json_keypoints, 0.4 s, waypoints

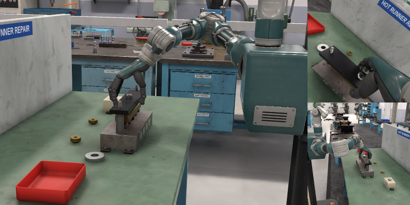R 462 -115 120, -3 9 -100, 98 20 -1, 70, tips 15 4 124, 21 89 125, 4 89 125, -13 90 122, -27 90 109. Base. Camera 172 1201 450, 15 -96 -24, -99 -16 2
{"arm": {"points": [465.2, -125.6, 239.3, 417.7, -123.8, 120.2, 506.1, -105.4, 119.5], "thumb": [15.4, 4.1, 124.0], "index": [20.9, 89.3, 125.2], "middle": [3.9, 89.4, 125.3], "ring": [-12.8, 89.7, 121.9], "little": [-27.3, 89.8, 109.0]}, "base": [0.0, 0.0, 0.000]}

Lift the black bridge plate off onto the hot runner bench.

{"arm": {"points": [464.8, -125.7, 239.5, 429.3, -121.4, 120.3, 493.9, -108.0, 119.8], "thumb": [15.4, 17.9, 124.1], "index": [20.8, 75.3, 125.2], "middle": [3.9, 76.7, 125.3], "ring": [-12.8, 78.3, 121.9], "little": [-27.1, 78.6, 109.4]}}
